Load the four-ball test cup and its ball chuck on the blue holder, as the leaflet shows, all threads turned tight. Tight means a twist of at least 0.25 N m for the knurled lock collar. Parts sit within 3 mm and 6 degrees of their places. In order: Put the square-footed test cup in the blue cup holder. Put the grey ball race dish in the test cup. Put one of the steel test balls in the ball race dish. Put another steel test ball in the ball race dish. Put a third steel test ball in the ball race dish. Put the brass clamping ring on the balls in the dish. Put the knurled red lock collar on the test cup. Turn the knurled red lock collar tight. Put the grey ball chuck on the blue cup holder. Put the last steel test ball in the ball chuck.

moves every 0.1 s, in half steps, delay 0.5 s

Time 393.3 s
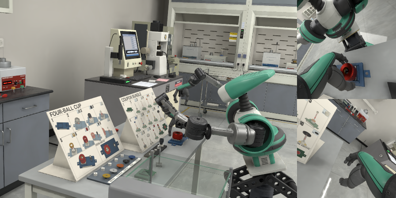C512 R560614774500600500411500546050t515514625i524580626m506580626r490540566l479539560e643598815 L553644696500600500400500490071t515496625i524410626m506410626r490460564l479460558e566613627

L486478482500434500500e516492437
L485482480502432501500e517494435
L483488479500432500500e523498431
L480490477500432500500e527494433
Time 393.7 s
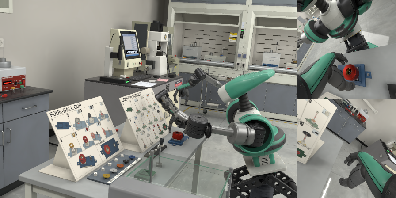C512 R560614774500600500411500546050t515514625i524580626m506580626r490540566l479539560e643598815 L552638696500600500401500483071t515496625i524410626m506410626r490461565l478460559e566610626

L481492475500434500500
L482496476502434501500
L482494476502432501500
L481496475500432500500e534492447
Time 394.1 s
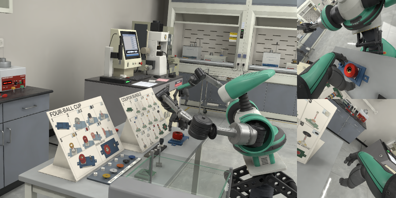C512 R560614774500600500411500546050t515514625i524580626m506580626r490540566l479539560e643598815 L550634692500600500418500442071t515496625i524410626m506410626r490460566l478460559e569609614

L481498475500432500500e536486451
L482498478500432500500e536484455
L482496476500434500500
L482498476500434500500
